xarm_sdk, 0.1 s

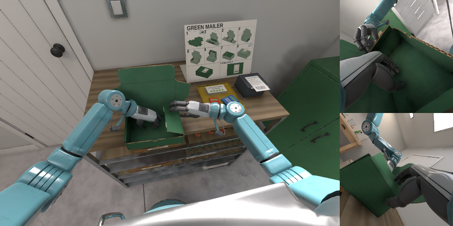R 474 -118 80, 46 64 -61, 4 68 74, 57, tips 16 11 124, 21 84 125, 4 83 125. L 467 10 17, 11 -1 -99, 6 100 0, 27, tips 15 -24 124, 21 -64 124, 4 -68 125. Base. Camera 122 -14 546, 60 -12 -79, -20 -98 0
right.set_servo_cartesian([473.6, -117.9, 79.6, 129.7, 16.7, 157.7])
right.set_gripper_position(504)
right.move_thumb(15.6, 11.1, 124.4)
right.move_index(20.7, 83.7, 125.3)
right.move_middle(3.8, 82.5, 125.1)
left.set_servo_cartesian([467.0, 10.3, 17.4, -179.9, 6.2, 176.6])
left.set_gripper_position(243)
left.move_thumb(15.2, -23.7, 124.0)
left.move_index(20.8, -64.1, 124.3)
left.move_middle(4.2, -68.1, 124.7)
base.move(0.0, 0.0, 0.0)

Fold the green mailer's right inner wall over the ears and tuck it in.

right.set_servo_cartesian([475.6, -113.5, 74.0, 136.3, 18.6, 159.7])
right.set_gripper_position(396)
right.move_thumb(15.6, 20.8, 123.9)
right.move_index(20.7, 76.5, 125.2)
right.move_middle(3.8, 79.5, 125.1)
left.set_servo_cartesian([466.3, 11.5, 0.2, -179.5, 5.8, 176.5])
left.set_gripper_position(217)
left.move_thumb(15.3, -27.0, 123.9)
left.move_index(20.8, -66.3, 125.1)
base.move(-0.1, 0.0, 0.0)
